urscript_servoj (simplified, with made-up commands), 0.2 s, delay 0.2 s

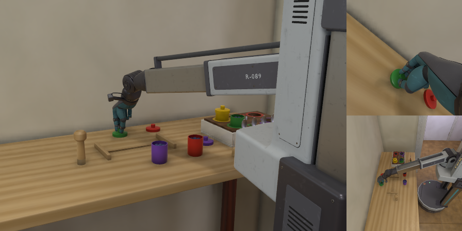R joints -25 80 249 -12 -44 21, 805 347 27, 0 1 -100, 98 19 0, 11, tips 15 35 122, 24 62 123, 7 61 123, -8 30 72, -17 31 64. Torso joints 713. Base. Camera -598 592 464, 92 -30 -26, -31 -95 2
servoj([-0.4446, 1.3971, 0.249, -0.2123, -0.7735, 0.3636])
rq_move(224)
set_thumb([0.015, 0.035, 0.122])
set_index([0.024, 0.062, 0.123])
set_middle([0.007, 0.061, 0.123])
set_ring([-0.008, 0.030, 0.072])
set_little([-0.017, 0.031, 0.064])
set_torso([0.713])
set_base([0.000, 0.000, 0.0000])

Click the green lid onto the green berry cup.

servoj([-0.3994, 1.4314, 0.216, -0.1332, -0.7918, 0.2289])
rq_move(255)
set_thumb([0.015, 0.040, 0.120])
set_index([0.024, 0.061, 0.123])
set_middle([0.006, 0.058, 0.122])
set_ring([-0.008, 0.030, 0.069])
set_little([-0.017, 0.031, 0.063])
